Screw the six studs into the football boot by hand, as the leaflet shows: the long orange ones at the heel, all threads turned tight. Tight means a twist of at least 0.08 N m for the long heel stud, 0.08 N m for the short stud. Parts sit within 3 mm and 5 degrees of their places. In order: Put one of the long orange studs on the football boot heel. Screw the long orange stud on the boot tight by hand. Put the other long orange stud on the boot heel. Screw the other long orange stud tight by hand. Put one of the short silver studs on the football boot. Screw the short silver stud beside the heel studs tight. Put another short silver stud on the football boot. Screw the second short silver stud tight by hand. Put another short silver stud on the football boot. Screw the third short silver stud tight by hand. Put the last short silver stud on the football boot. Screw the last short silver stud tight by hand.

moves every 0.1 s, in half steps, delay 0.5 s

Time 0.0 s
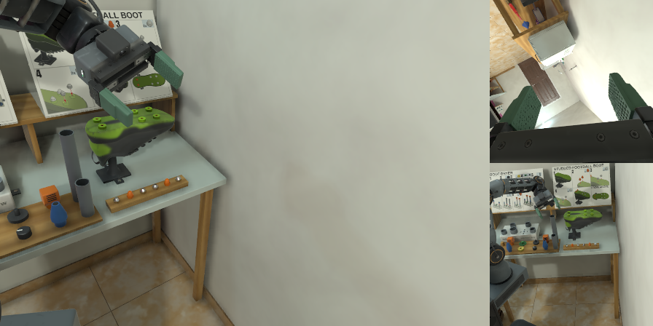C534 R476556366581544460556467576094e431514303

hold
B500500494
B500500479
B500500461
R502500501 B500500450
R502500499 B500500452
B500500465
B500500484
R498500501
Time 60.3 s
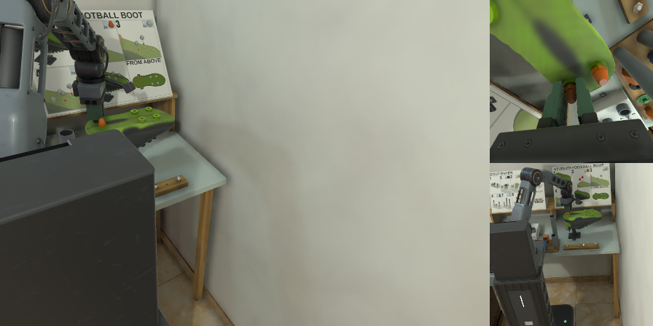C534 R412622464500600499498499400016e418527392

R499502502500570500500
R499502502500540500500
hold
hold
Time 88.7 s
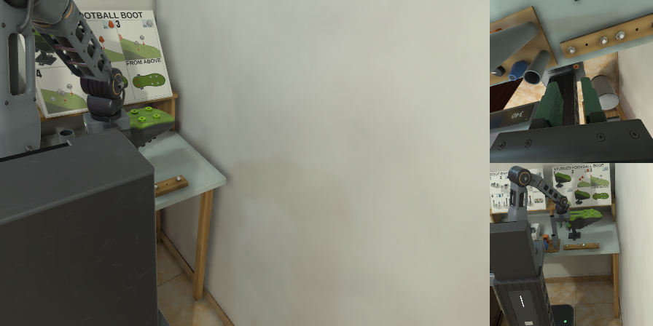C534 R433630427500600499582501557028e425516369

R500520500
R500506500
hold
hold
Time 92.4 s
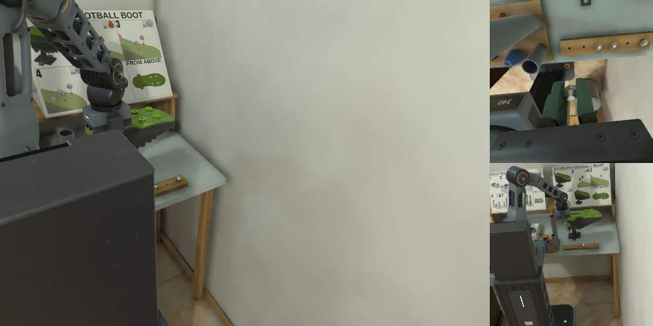C534 R434618431501600499561500579016e425516365

R515500575500404500500
R514502576502404501500
R516502579502406501500
R516506577502414501500
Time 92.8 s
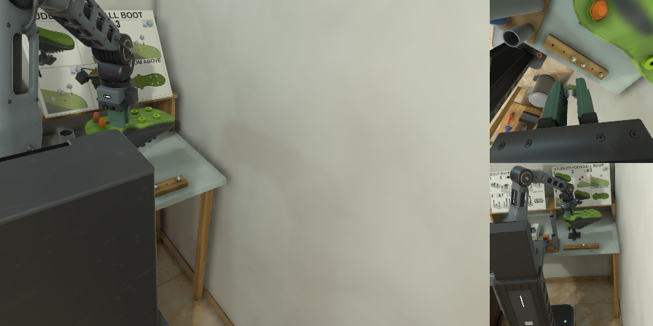C534 R437613445500600498498502600016e426518374

R513512572500426500500
R509520550500446500500
R505522526500468500500
R502514509502486501500
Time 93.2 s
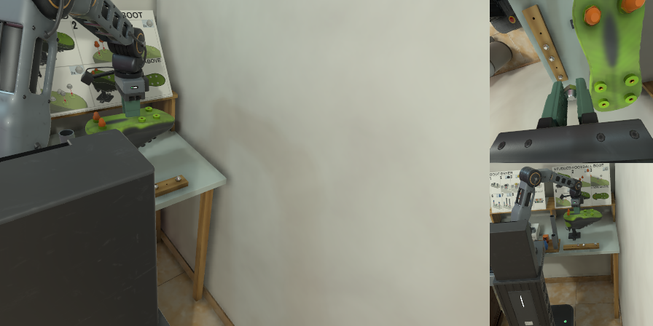C534 R440613461500600498435501576016e428524387

hold
hold
R500500500
R500502500
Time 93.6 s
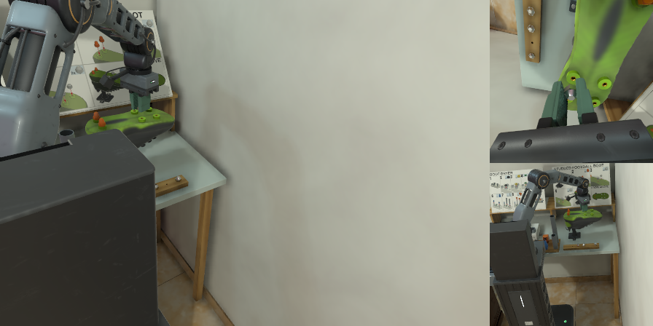C534 R442616472500600498411501545016e430530395

R500506500
R500510500
R500514500
R499516502
R499516502
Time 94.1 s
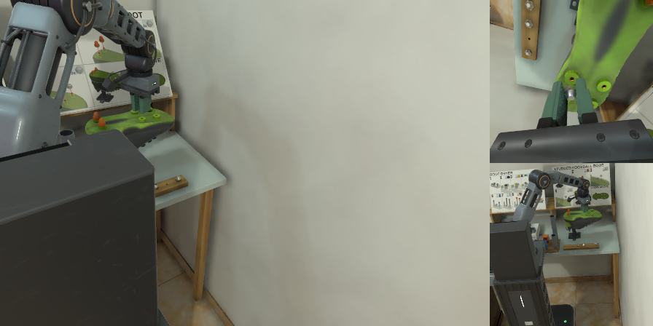C534 R442617472500600499409501542016e430531397

R500514500
R500510500
R500506500501502498500
R500504500501516498500
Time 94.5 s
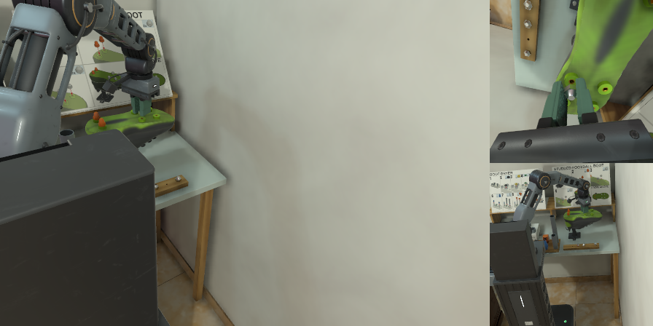C534 R442619472500600499409501542016e430532397

R500502500500534500500
R500502500500550500500
R500502500500554500500
R500502500500536500500
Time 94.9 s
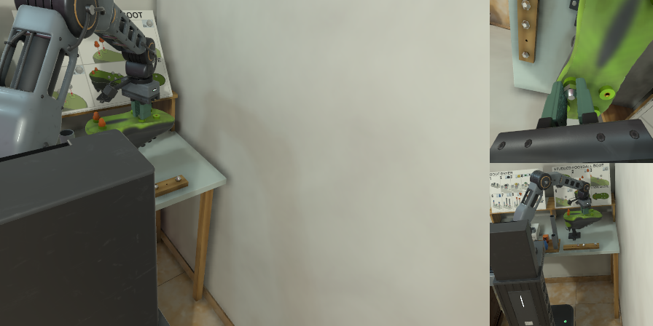C534 R442622473501600499410501543016e430533399

R500502500500514500500
hold
R500502500500500500500
R500502500500508500500
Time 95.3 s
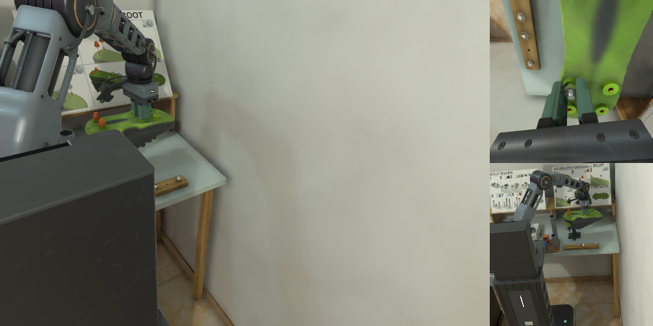C534 R442622472501600499427501568016e430533399

R500502500500544500500
R500502500500582500500
R500502500500604500500
R500502500501610498500
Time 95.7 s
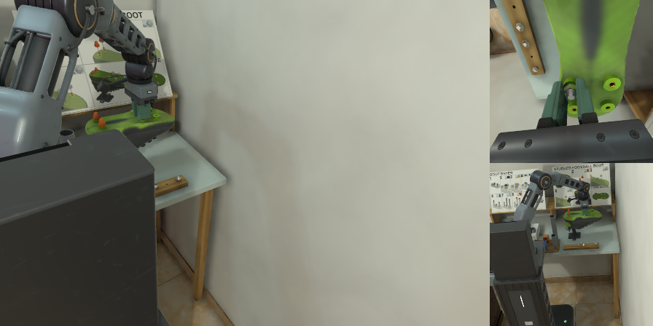C534 R442622472501600499432501573016e430533399

R500502500502610499500
R500502500502610499500
R500502500500610500500
R500502500500610500500
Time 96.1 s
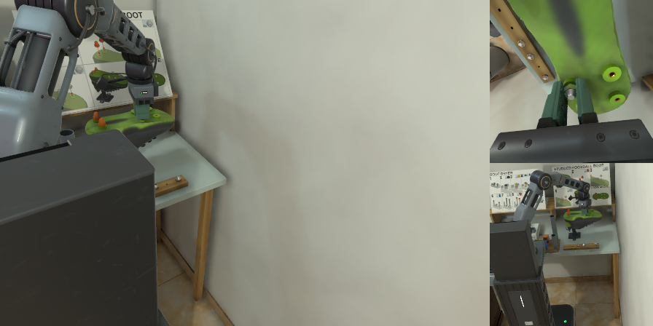C534 R442622472500600499474502597016e430533399

R500502500500610500500
R500502500502610501500
R500502500502610501500
R500502500500610500500
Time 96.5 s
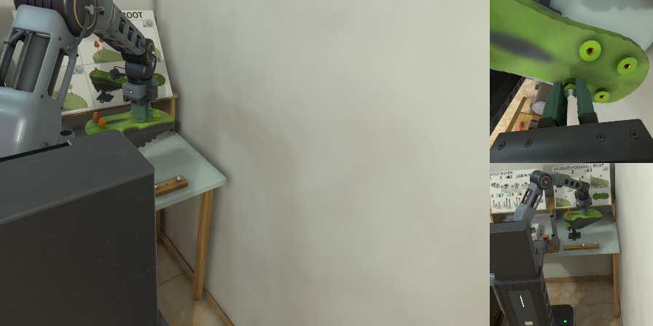C534 R442622472501600499551501586016e430533399

R500502500500610500500
R500502500501610498500
R500502500501610498500
R500502500500610500500
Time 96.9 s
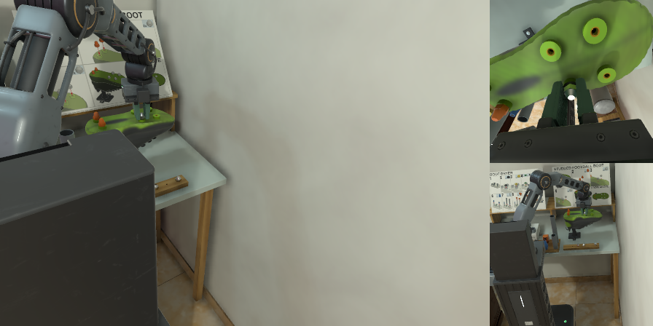C534 R442622472500600499597500524016e430532398

R500502500502608501500
R500502500502610499500
R500502500501610498500
R500502500500610500500
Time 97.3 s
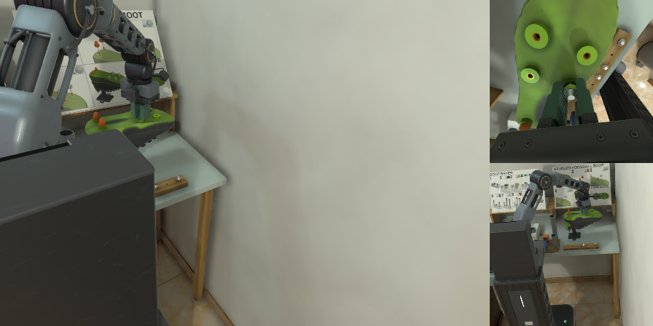C534 R442622472501600499590499457016e430533399

R500502500500610500500
R500502500500610500500
R500502500502610501500
R500502500502610501500
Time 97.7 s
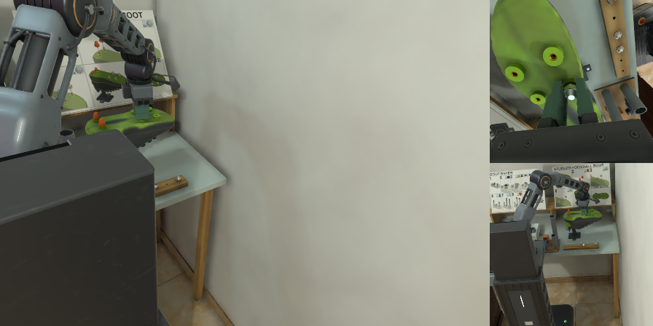C534 R442622472501600499533499405016e430532398

R500502500500610500500
R500502500500606500510
R500502500501590498508
R500502500501570498500
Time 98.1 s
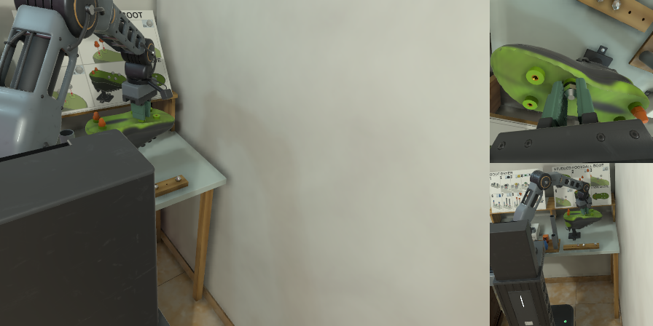C534 R442622472501600499447499415016e430533399

R500502500500540500500
hold
R502498501500500500500
R500498500500490500500
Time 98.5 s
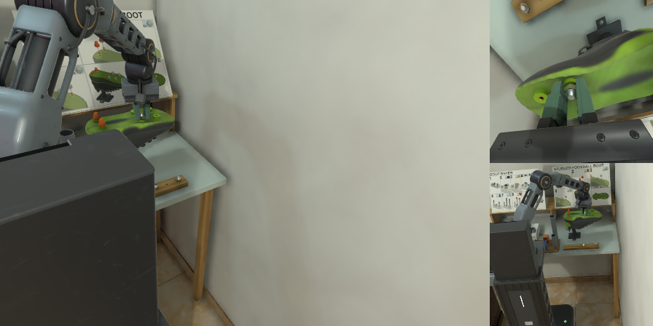C534 R442623472500600499406500466016e430533399

R500500500500452500500
R498500499500412500500
R500500500500388500500
R500498500500384500500
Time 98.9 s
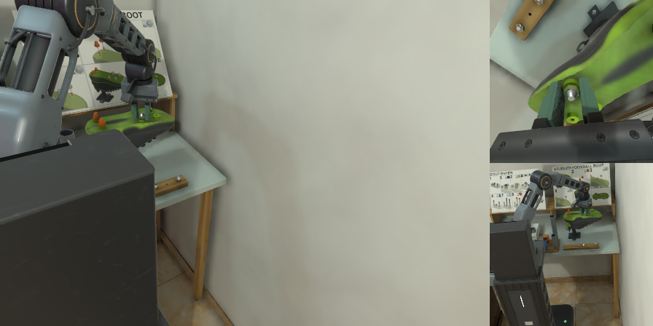C534 R442623472501600499400500490024e430533399

R500500500498384499500
R500500500498384499500
R500500500499384502500
R501498498499384502500
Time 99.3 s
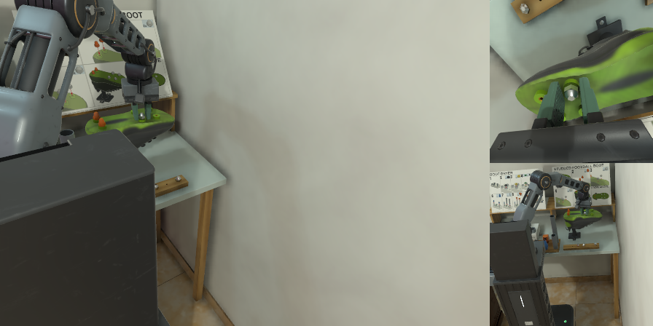C534 R442623472501600499419500441024e430533399

R501500498500386500500
R500500500498386499500
R499500502498384499500
R500500500500384500500
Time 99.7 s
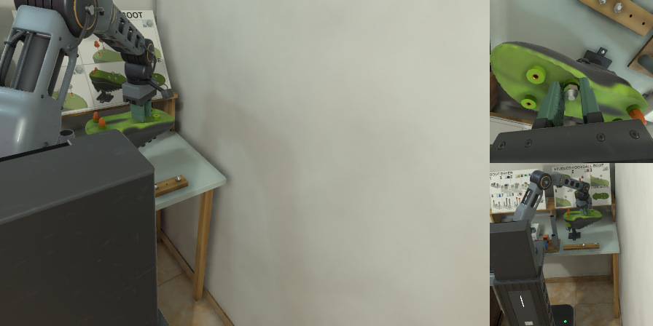C534 R442623472501600499490499401024e430533399

R500500500500384500500
R500500500498384499500
R500500500498384499500
R500500500498384501500
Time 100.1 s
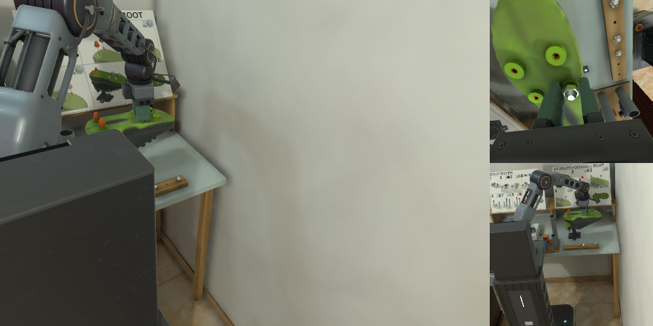C534 R442623472501600499558498418024e430533399

R500498500499386502500
R500500500500386500500
R500500500500384500500
R500500500498384499500
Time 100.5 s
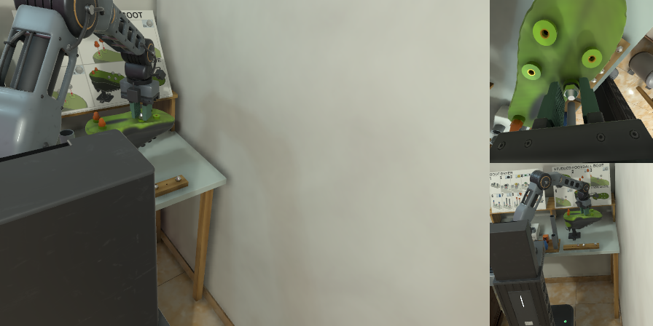C534 R442623472501600499600499499024e430533399

R500500500498384499500
R500500500500384500500
R500500500499384502500
R500500500500388500500
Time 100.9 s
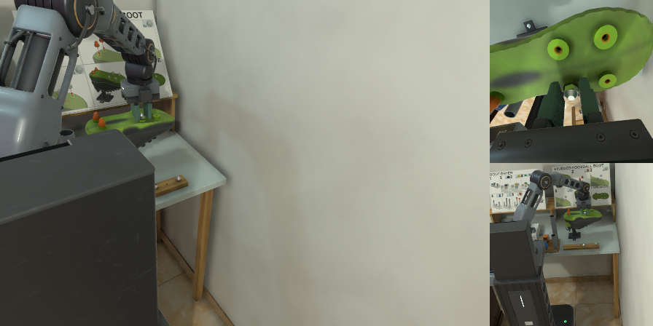C534 R442623472501600499576500565024e430533399

R500500500500406500500
R500498500500430500486
R500500500500460500500
R500500500500484500500
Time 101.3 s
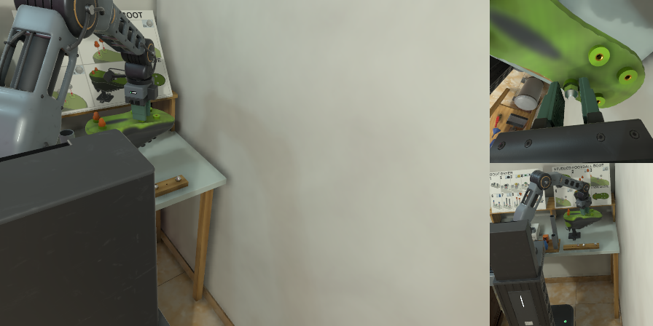C534 R442623472501600499492501600024e430533399

hold
hold
hold
hold
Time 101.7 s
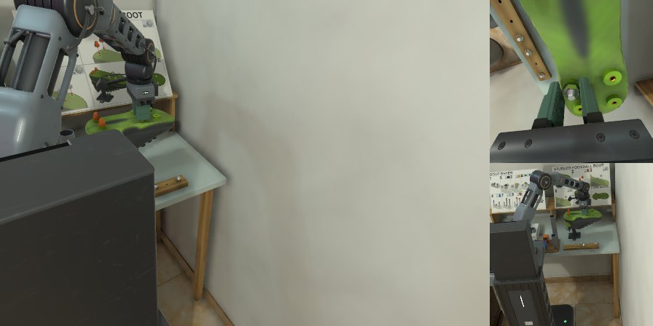C534 R442622472501600499443501582024e430533399

hold
hold
R500500500500546500500
R500500500500592500500
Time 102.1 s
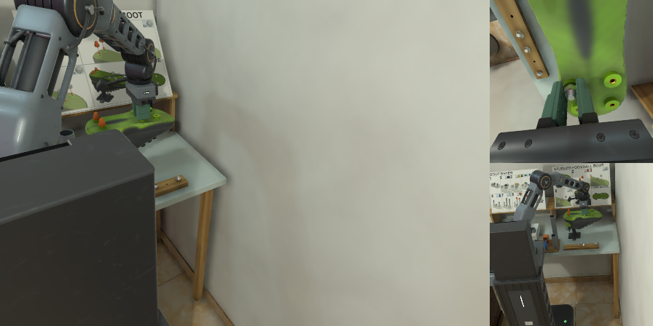C534 R442622472501600499442501581016e430533399

R500500500500614500500
R500500500500616500500
R500500500500616500500
R500500500500616500500
R500500500501616498500
R500500500501616498500
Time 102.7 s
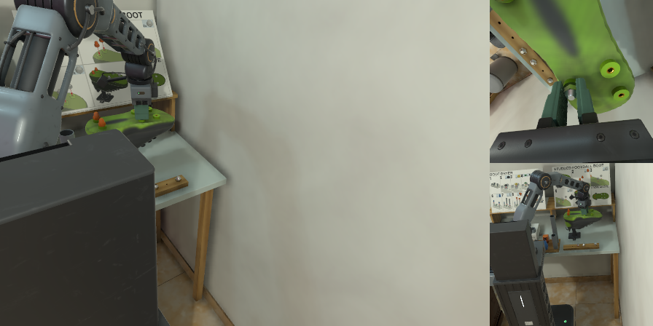C534 R442623472501600499480501598016e430533399

R500500500502616499500
R500500500502616501500
R500502500502616501500
R500502500500616500500
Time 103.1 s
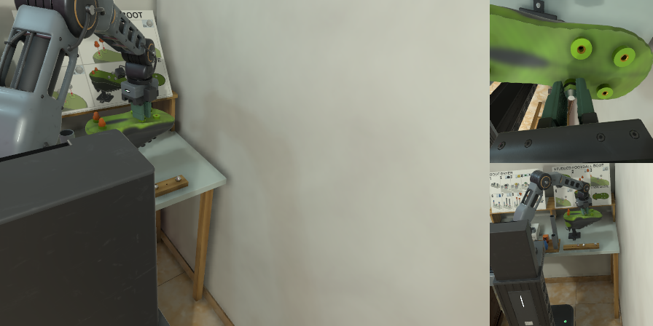C534 R442623472501600499567501574016e430533399

R500502500500616500500
R500502500500616500500
R500502500501616498500
R500502500501616498500
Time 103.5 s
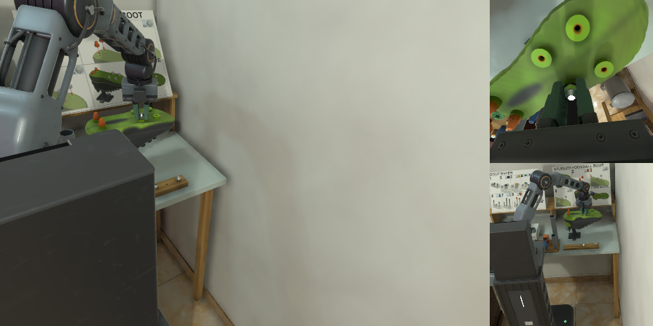C534 R442623472501600499599499510016e430533399

R500502500502616501500
R500502500502616501500
R500502500500616500500
R500502500501616498500
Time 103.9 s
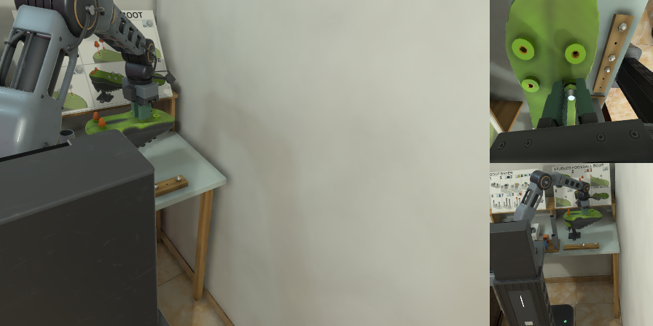C534 R442623472501600499567498426016e430533399

R500502500501616498500
R500500500502616501500
R500500500502616501500
R500502500500614500510
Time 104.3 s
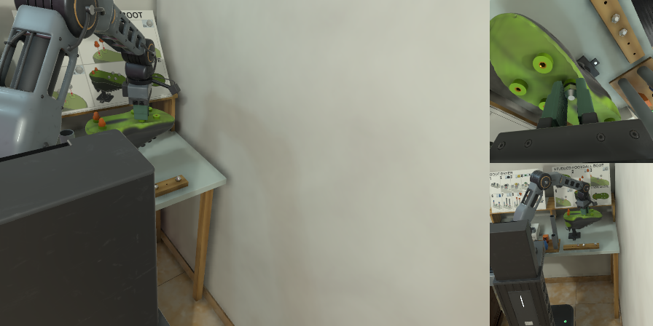C534 R442623472500600499490499400016e430533399

R500500500500594500508
R500500500501572498500
R500500500501540498500
hold
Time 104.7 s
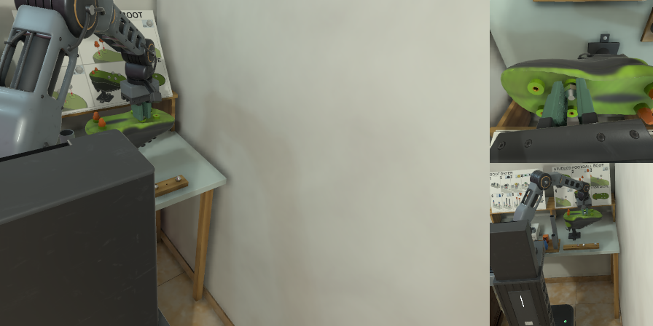C534 R442623472500600499420500441016e430533399

R500500500
R500500500500490500500
R500500500500452500500
R500500500500410500500
